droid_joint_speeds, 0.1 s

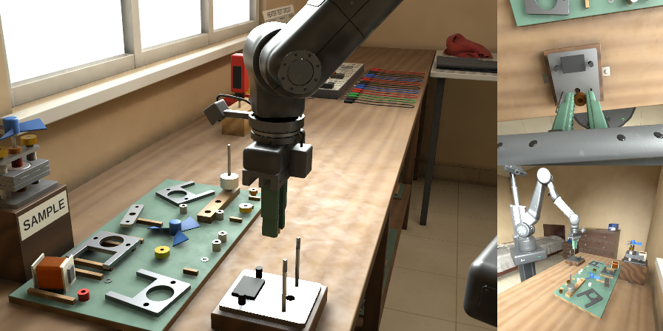R joints -51 35 101 0 44 33, 380 286 139, 1 0 -100, 31 -95 0, 16. Torso joints 491. Base. Camera -18 809 466, 61 -72 -35, -76 -65 0

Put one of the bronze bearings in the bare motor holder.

[-0.14, -0.09, 0.15, 0.03, -0.04, 0.01, 1.00, 0.001, 0.000, 0.000, 0.00]
